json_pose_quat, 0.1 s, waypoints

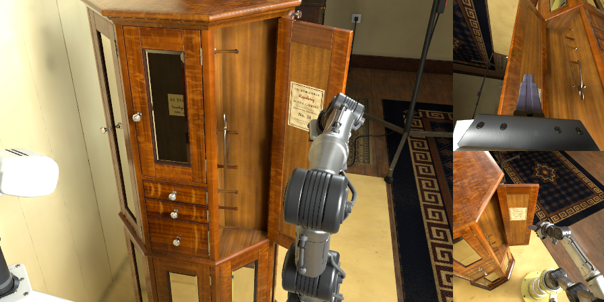R 235 -193 1177, 62 -35 -71, 49 87 0, 0. Camera -443 463 1725, 73 -44 -52, -52 -85 -1
{"arm": {"position": [0.235, -0.193, 1.177], "rotation": [0.370, 0.237, 0.894, -0.095], "gripper": 0.000}}

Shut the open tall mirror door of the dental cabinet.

{"arm": {"position": [0.219, -0.209, 1.184], "rotation": [0.358, 0.274, 0.886, -0.111]}}
